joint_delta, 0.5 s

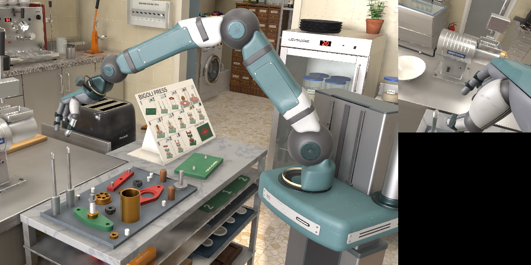R joints 43 31 87 19 38, 583 -444 268, 40 13 -91, 31 -95 -1, 26, tips 15 18 125, 15 75 126, 6 43 74. Torso joints 708. Base. Camera 809 715 670, -48 -82 -33, -87 49 6

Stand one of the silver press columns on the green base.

R502507504484499501t500499500i500500500m500500499 B500500500
